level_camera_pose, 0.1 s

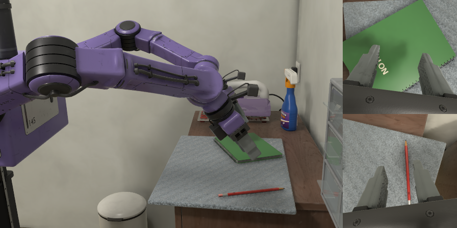R 178 365 876, 55 82 17, 24 3 -97, 40. L 208 401 1184, 50 83 -26, -46 0 -89, 60. Camera 499, -1 29 96, 100 4 0
R545591469555582517524503403040 L552600546550583474454500411060

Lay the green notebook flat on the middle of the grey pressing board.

R548604468545589509517501402040 L553611546540589480455500411060
